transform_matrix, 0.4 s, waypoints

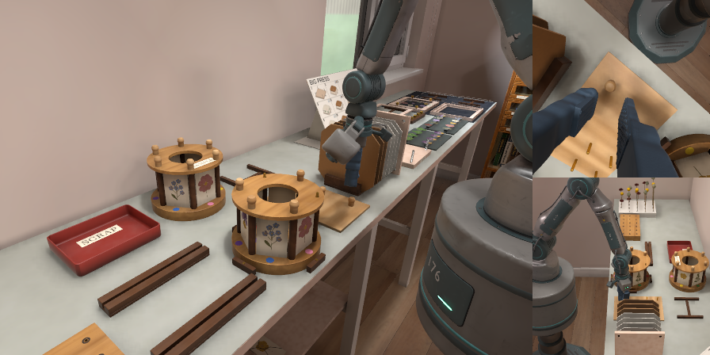R 247 -336 92, 0 1 -100, 35 94 1, 29. Base. Camera 530 488 496, -6 -90 -43, -100 6 2
matrix: -0.937 0.348 0.005 0.247 0.348 0.937 0.009 -0.336 -0.001 0.010 -1.000 0.092; gripper: 0.029
base: 0.000 0.000 0.000

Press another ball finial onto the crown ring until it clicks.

matrix: -0.932 0.363 -0.001 0.237 0.363 0.932 0.000 -0.340 0.001 -0.001 -1.000 0.059
